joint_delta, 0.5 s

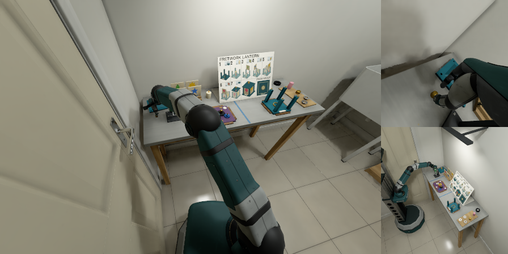R joints -40 49 63 30 0, 614 489 39, 0 0 -100, 76 65 0, 10, tips 16 29 124, 16 64 125, 6 43 74. Torso joints 473. Base. Head 8 49. Camera 17 184 622, 65 9 -76, 13 -99 0

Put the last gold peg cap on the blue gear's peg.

R500515512473500501t499500500i499500500m500500501 B500500500
